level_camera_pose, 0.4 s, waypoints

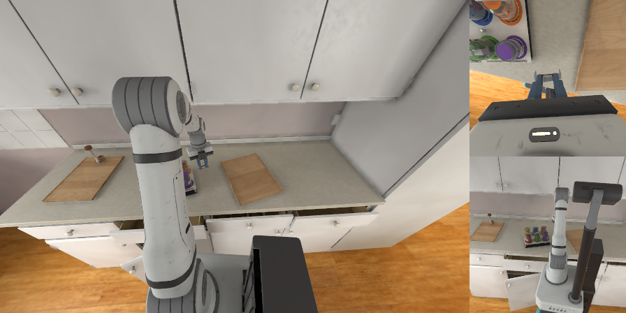R -159 552 566, 1 100 0, 91 -1 42, 21. Base. Head -87 41. Camera 742, 0 65 76, 100 0 0
R460638391501600500591499542021 B500500500 E500500

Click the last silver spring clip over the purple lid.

R432638393501600499594499534013
